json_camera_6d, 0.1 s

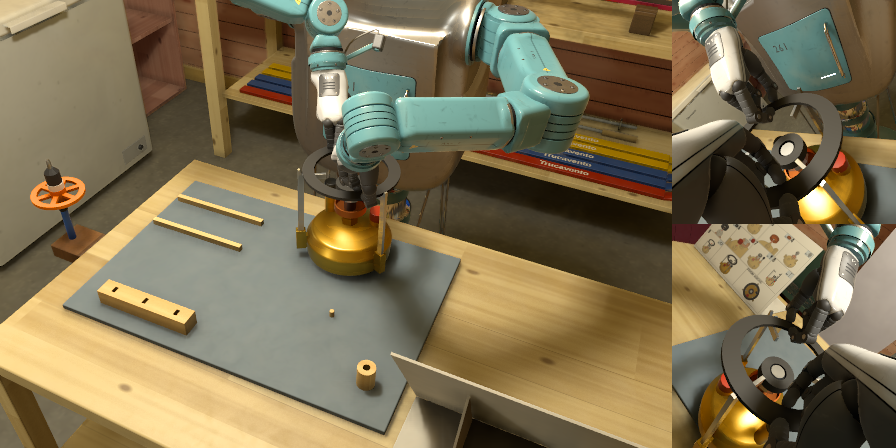R 13 -129 1117, 14 75 65, -13 66 -74, 6, tips 17 33 106, 18 63 108, 7 45 63. L 40 -40 1008, 14 75 65, 43 55 -72, 5, tips 17 -33 106, 18 -63 108, 6 -45 63. Base. Camera 792, 1 -77 -64
{"right": {"position": [0.013, -0.129, 1.117], "rotation": [0.982, -0.022, -0.188, -0.126, 0.663, -0.738], "gripper": 0.006, "thumb": [0.017, 0.033, 0.106], "index": [0.018, 0.063, 0.108], "middle": [0.007, 0.045, 0.063]}, "left": {"position": [0.040, -0.040, 1.008], "rotation": [0.894, -0.377, 0.241, 0.425, 0.547, -0.721], "gripper": 0.005, "thumb": [0.017, -0.033, 0.106], "index": [0.018, -0.063, 0.108], "middle": [0.006, -0.045, 0.063]}, "base": [0.000, 0.000, 0.000]}

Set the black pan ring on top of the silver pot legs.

{"right": {"position": [0.013, -0.130, 1.119], "rotation": [0.983, -0.016, -0.184, -0.127, 0.666, -0.735], "gripper": 0.008, "thumb": [0.017, 0.032, 0.106], "index": [0.018, 0.064, 0.108], "middle": [0.007, 0.045, 0.063]}, "left": {"position": [0.040, -0.039, 1.007], "rotation": [0.893, -0.379, 0.244, 0.428, 0.546, -0.720], "gripper": 0.007, "thumb": [0.018, -0.032, 0.106], "index": [0.018, -0.063, 0.108], "middle": [0.007, -0.045, 0.063]}, "base": [0.000, 0.000, 0.000]}
